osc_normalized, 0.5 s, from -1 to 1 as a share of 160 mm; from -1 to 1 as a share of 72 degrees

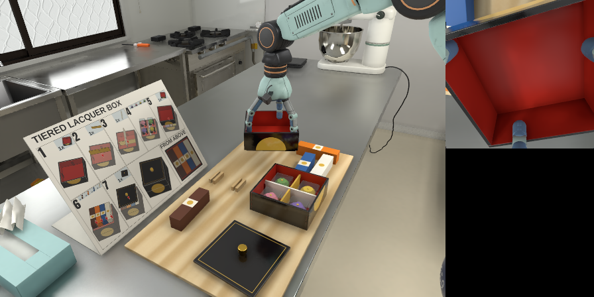R 482 -250 146, -1 -1 -100, 86 -51 -1, 131, tips 0 -73 148, 64 36 147, -64 36 148. Base. Camera 317 576 553, 32 -80 -50, -94 -35 -4

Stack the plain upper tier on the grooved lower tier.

[-0.326, 0.572, 0.029, 0.007, 0.021, 0.492, -1.00, 0.000, -0.008, -0.009, 0.014, 0.015, -0.008, -0.017, 0.017, -0.009, 0.000, 0.000, 0.000]
